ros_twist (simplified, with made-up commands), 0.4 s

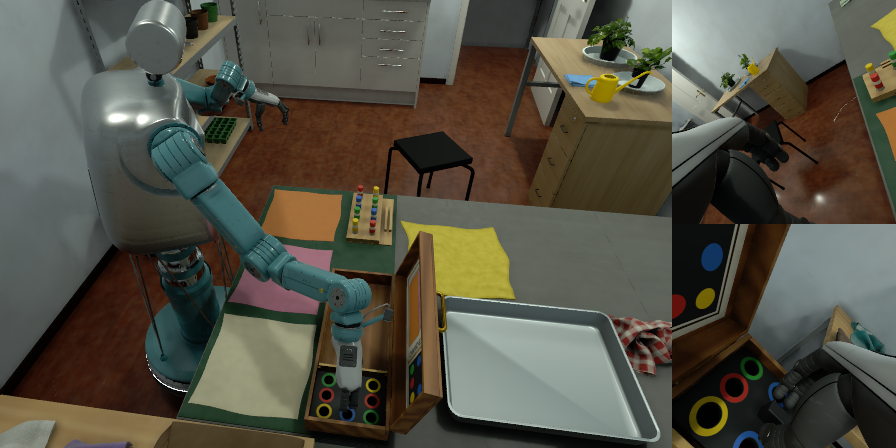R 256 -740 63, -1 0 -100, -52 -85 0, 29, tips 16 25 124, 21 69 125, 4 69 126. L 426 173 227, 9 0 -100, -100 4 -9, 70, tips 15 -4 125, 21 -89 126, 4 -89 125. Base. Camera 32 -1121 927, 34 68 -66, 90 -44 0

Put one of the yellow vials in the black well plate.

right_twist: {linear: {x: 0.033, y: 0.110, z: 0.110}, angular: {x: 0.01, y: -0.02, z: 0.38}}
right_gripper: {position: 0.029}
right_thumb: {thumb_x: 0.000, thumb_y: 0.000, thumb_z: 0.000}
right_index: {index_x: 0.000, index_y: 0.000, index_z: 0.000}
right_middle: {middle_x: 0.000, middle_y: 0.000, middle_z: 0.000}
left_twist: {linear: {x: 0.000, y: 0.000, z: 0.000}, angular: {x: 0.00, y: 0.00, z: 0.00}}
left_gripper: {position: 0.070}
left_thumb: {thumb_x: 0.000, thumb_y: 0.000, thumb_z: 0.000}
left_index: {index_x: 0.000, index_y: 0.000, index_z: 0.000}
left_middle: {middle_x: 0.000, middle_y: 0.000, middle_z: 0.000}
cmd_vel: {linear: {x: 0.000, y: 0.000}, angular: {z: 0.000}}
